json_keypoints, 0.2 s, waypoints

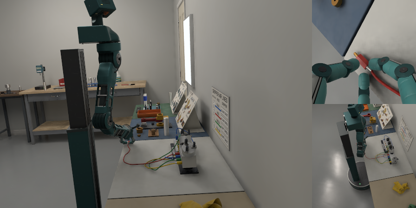R 141 279 25, 7 64 -77, -9 -76 -64, 18, tips 0 -17 152, 15 9 153, -15 9 152. Base. Camera 158 -1512 646, 10 97 -20, 99 -12 -6
{"arm": {"points": [132.3, 202.6, 116.8, 142.2, 293.9, 37.1, 138.8, 264.8, 12.6], "thumb": [0.0, -17.3, 152.5], "index": [15.3, 8.8, 152.8], "middle": [-14.9, 8.6, 152.5]}, "base": [0.0, 0.0, 0.000]}

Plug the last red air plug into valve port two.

{"arm": {"points": [131.5, 203.5, 109.9, 141.5, 294.5, 30.0, 138.0, 265.4, 5.5], "thumb": [0.0, -17.2, 152.4], "index": [14.8, 9.1, 152.7], "middle": [-15.5, 9.1, 152.4]}}
